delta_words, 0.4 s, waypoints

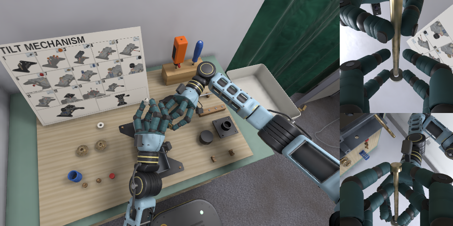R 55 527 252, -56 19 -81, 53 -67 -52, 12, tips 19 -15 130, 19 14 130, -19 9 131, -19 -10 131. L -2 467 276, 3 -26 96, -69 70 21, 16, tips 19 16 131, 19 -16 131, -19 -17 131, -19 17 131. Base. Camera 692, 9 87 48, 99 -11 0

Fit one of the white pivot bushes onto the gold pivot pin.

R right 0 tipaway 1 close 12t500509497i500485494m500487495r500517492 L right 9 down 9 near 4 close 1t500500499i500500500m500513496r500487496 B500500500
